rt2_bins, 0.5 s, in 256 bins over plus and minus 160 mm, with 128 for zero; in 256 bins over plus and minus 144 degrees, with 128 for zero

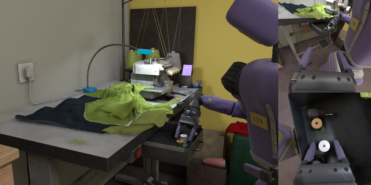R 170 -352 34, 53 37 -76, 58 -82 0, 50. L 226 115 154, 1 -98 -17, -100 -2 5, 68. Camera 675 550 447, -32 -92 -22, -94 33 0

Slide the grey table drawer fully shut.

0 117 133 161 129 127 128 66 128 128 128 128 128 128 0
